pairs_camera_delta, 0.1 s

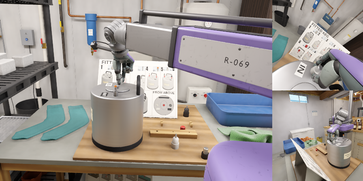R -68 -44 878, -3 95 32, 17 -31 93, 16, tips 14 31 122, 24 63 123, 5 61 122, -8 29 64, -17 31 57. Base. Camera 490, 3 -95 -32

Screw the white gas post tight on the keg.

position x=-2 y=+0 z=+0 rotation rx=-0.2 ry=+4.3 rz=+1.4 grip=-15 thumb thumb_x=+11 thumb_y=+23 thumb_z=-10 index index_x=-3 index_y=-13 index_z=-4 middle middle_x=+0 middle_y=-8 middle_z=-4 ring ring_x=+0 ring_y=+0 ring_z=-1 little little_x=+0 little_y=+0 little_z=+1 | base forward=+0 left=+0 turn_left=+0.0
